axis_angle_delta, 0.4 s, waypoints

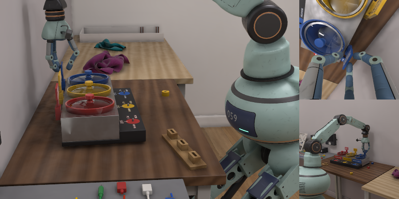R 519 -310 141, -3 2 -100, 93 -36 -4, 26, tips 0 -25 146, 17 10 146, -16 10 145. Base. Camera 833 955 456, -43 -85 -32, -89 45 0

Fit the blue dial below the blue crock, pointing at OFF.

position: -0.3 -1.2 3.5; rotation: 0.15 0.07 0.99 5.9; gripper: 3.8; thumb: 0.0 -0.3 0.0; index: 0.6 0.4 0.0; middle: -0.8 0.4 0.1
base: 0.0 0.0 0.0
